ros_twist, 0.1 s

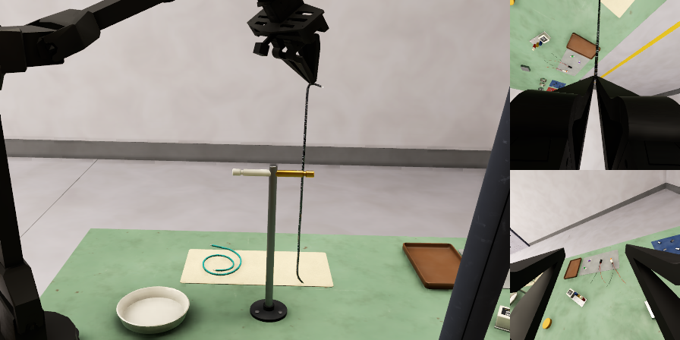R 255 -495 327, 91 36 -21, 27 -89 -37, 66. L 382 157 370, 37 -45 -82, 77 64 0, 2. Camera -438 110 487, 94 15 -31, 16 -99 2

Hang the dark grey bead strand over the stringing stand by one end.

right_twist: {linear: {x: 0.000, y: 0.000, z: 0.000}, angular: {x: 0.00, y: 0.00, z: 0.00}}
right_gripper: {position: 0.066}
left_twist: {linear: {x: -0.100, y: -0.007, z: -0.004}, angular: {x: 0.01, y: 0.03, z: -0.03}}
left_gripper: {position: 0.002}
